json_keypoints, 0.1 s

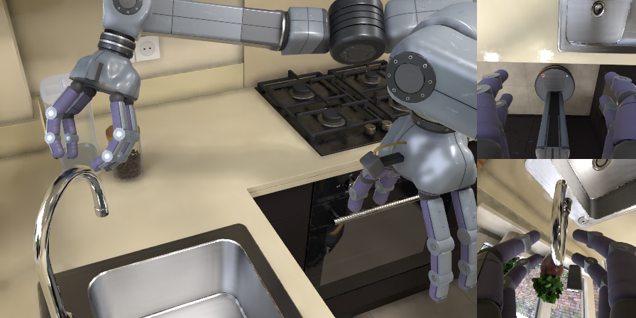R 901 -393 357, 46 37 -81, -76 64 -14, 51, tips 22 -35 176, 22 36 176, -22 36 176, -22 -36 176. L 535 -11 370, 0 0 -100, 0 -100 0, 151, tips 22 88 176, 22 -88 176, -22 -88 176, -22 88 176. Camera 926 353 826, -31 -76 -56, -93 38 0
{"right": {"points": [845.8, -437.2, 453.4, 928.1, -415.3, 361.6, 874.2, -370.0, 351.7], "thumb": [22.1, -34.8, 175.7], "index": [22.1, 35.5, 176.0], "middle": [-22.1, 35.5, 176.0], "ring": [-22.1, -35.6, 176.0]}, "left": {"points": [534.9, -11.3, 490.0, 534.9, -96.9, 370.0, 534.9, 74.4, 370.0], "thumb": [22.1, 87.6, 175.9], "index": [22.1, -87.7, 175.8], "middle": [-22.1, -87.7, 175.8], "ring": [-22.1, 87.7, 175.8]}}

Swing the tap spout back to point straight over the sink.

{"right": {"points": [853.7, -430.4, 439.0, 928.3, -402.6, 345.9, 890.8, -370.5, 338.8], "thumb": [22.1, -22.7, 175.7], "index": [22.1, 23.5, 176.0], "middle": [-22.1, 23.5, 176.0], "ring": [-22.1, -23.6, 176.0]}}
